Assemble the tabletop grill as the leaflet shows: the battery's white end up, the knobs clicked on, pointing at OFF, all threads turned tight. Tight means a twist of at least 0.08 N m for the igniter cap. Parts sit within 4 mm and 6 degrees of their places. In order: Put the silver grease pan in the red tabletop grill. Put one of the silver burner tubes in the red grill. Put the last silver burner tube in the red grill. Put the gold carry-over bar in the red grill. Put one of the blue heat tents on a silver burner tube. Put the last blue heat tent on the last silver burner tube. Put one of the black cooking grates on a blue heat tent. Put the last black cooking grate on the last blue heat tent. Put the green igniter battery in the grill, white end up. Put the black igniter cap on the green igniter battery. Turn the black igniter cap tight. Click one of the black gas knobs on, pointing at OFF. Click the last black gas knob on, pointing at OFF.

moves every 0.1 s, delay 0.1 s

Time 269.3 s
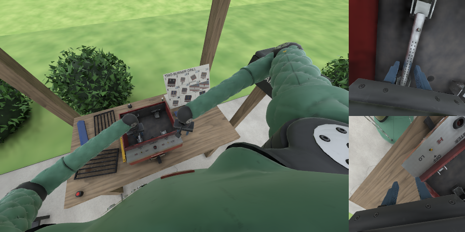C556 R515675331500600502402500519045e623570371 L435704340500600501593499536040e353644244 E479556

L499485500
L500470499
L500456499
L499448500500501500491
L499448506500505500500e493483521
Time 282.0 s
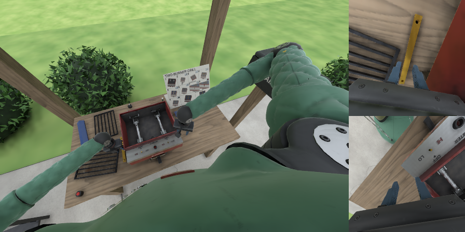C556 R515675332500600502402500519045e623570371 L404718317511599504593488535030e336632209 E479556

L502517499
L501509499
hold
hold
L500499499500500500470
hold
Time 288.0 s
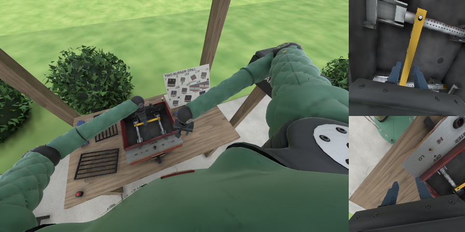C557 R515675331500600502402500519045e622570370 L444700365504599488536488407036e359631277 E479556

R502498505500502500533 L500492499
R506498518500507500500 L500479499
R511500532500511500500 L500465499
R516502543500515500500 L499455498
R517504548500517500500 L493453498
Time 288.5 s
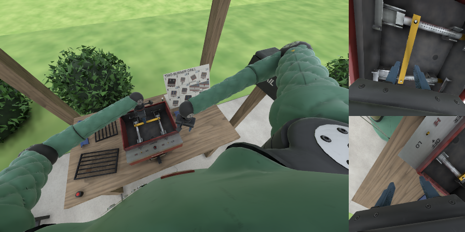C557 R520676344500600501406500533078e631567366 L444687365504599489536488407036e356627278 E479556

R518508551500518500500e515493491 L483457497501500500500e485480502
R516513548500517500500 L471472496
R515517547500516500500 L457487495502500500500
R515520547501516500500 L450497493502500500500
R516522546501516500500 L447499493502500501500
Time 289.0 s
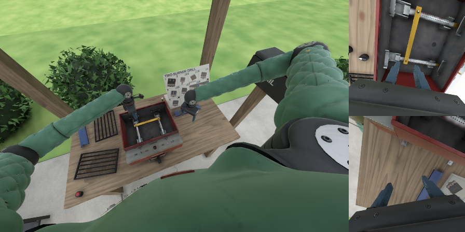C557 R528684371500600501421500562078e637566361 L426674363504600491536491407036e343618270 E479556

R516522545500516500500e495506503 L449499493503500501500
R516521546500515500500e490507506 L450500493503500501500
R516521546501515500500e489507507 L449500493502500501500
R516522547501516500500 L447500494502500501500
R516522546500516500500 L449500494503500501500
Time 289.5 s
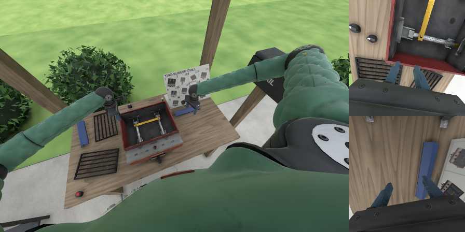C557 R537696395500600500440500580078e637568361 L402675361502600495536495407036e334612257 E479556

R516522546500516500500 L448500493503500501500
R514519541501514500500 L453499494503500501500
R512515534501512500500 L461499495
R509510522501508500500e486508508 L474499496501500501500e495493495
R503503510 L488499497
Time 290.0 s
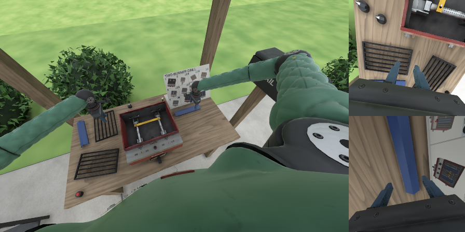C557 R545707418500600500464500593078e631574364 L377675358500600500536500407036e325605243 E479556

R500498501501501500500
hold
hold
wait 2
L500500499
hold
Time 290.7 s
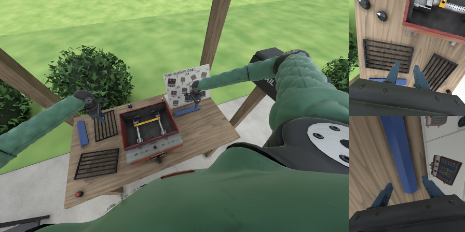C557 R545707418500600500465500594078e631574364 L376675358500600500536500407036e325605243 E479556

R500499499
hold
hold
R490501495
R480505491
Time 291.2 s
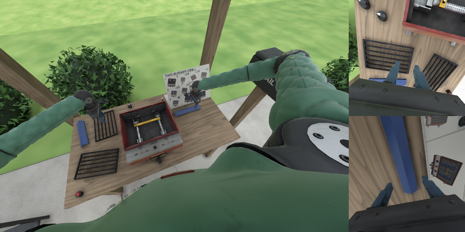C557 R545707418500600500465500594078e630575365 L376675358500600500536500407036e325605243 E479556

R471510488 L500499499
R470514488e471514514
R478521490e472516512
R491525495e477518508
R499524497
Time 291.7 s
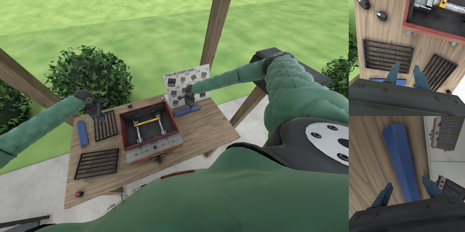C557 R533716413500600500465500594078e620581369 L377675358500600500536500407036e325605243 E479556

R500518498
R501510499
hold
R500498499500499500500
R500498499500499500460
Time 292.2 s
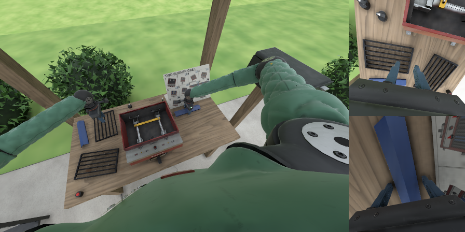C557 R532723413500600500465500594078e618584369 L377675358500600500536500407036e325605243 E479556

R500499499500500500460
R500499499500500500460
R500498498500500500460
R500498499500500500460
R500498499500500500490
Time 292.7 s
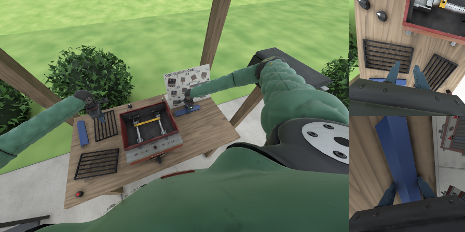C557 R532723413500600500464500593056e618585369 L377675358500600500536500407036e325605243 E479556

R500498499500500500490
R500498498500500500490
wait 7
R500498500
hold
hold
hold
R501484499
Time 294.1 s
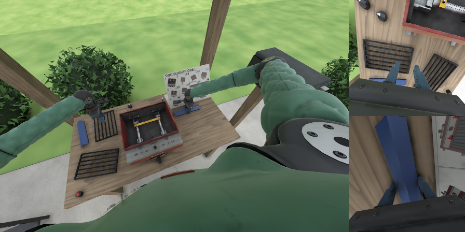C557 R532723413500600500464500593056e618585369 L377675358500600500536500407036e325605243 E479556

R501469499
R500455499e508480501
R500448498e510477500
R499444498e511476499
R498445497500501500500e509478499
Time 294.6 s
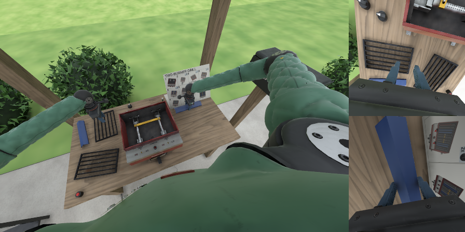C557 R532704413500600500464500593056e627573367 L377675358500600500536500407036e325605242 E479556

R494447495500505500500e507481499
R488448491500509500500e503482501
R480456482499515500500
R471464475499522500500
R464478470500527500500
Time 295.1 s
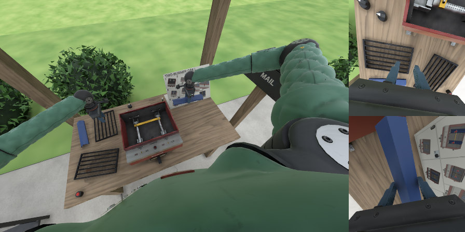C557 R526678408500600500482500598056e630564366 L377675358500600500536500407036e325605243 E479556

R459488467500530500500e472506516
R458496466500530500500e469509517
R458497466500530500500e468513516
R459498464500532500500e467516515
R459498464500532500500e465516515
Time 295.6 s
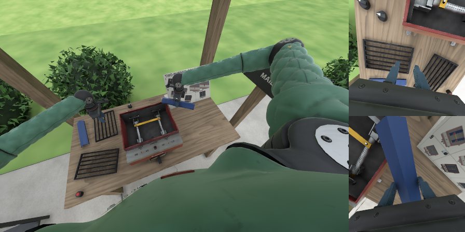C557 R504674390500600500538500593056e617569373 L377676358500600500536500407036e325605243 E479556

R459498465500531501500e463517514
R459499465500531501500e461518513
R459499464499532500500
R461500467500530500500
R469506473500524501500
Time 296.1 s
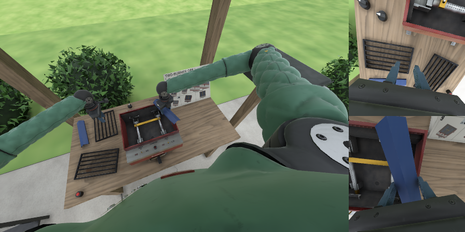C557 R482674372501600500583500555056e599578379 L377675358500600500536500407036e325605243 E479556

R479509481500517501500
R491506490500509500500
Re491502502
hold
hold
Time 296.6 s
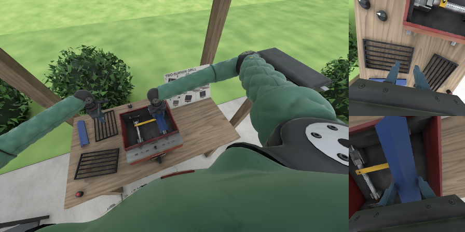C557 R474677365500600500593500536056e593582380 L377675358500600500536500407036e326605243 E479556

R501499499
hold
R501499500
R502500500
hold
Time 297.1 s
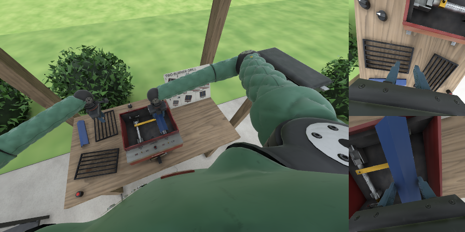C557 R474678365500600500593500536056e593583380 L377675358500600500536500407036e326605243 E479556

hold
hold
R501506499
R501515499
R502523499500501501500
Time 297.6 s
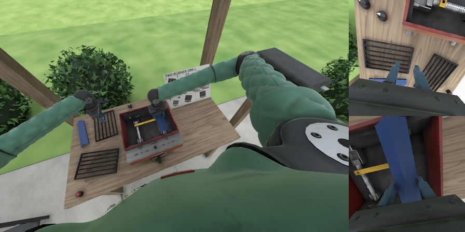C557 R474682365500600500593500536056e592585380 L377675358500600500536500407036e326605243 E479556

R502525500e494515497
R503524500e492512498
R502520500
R502515500
R501510498
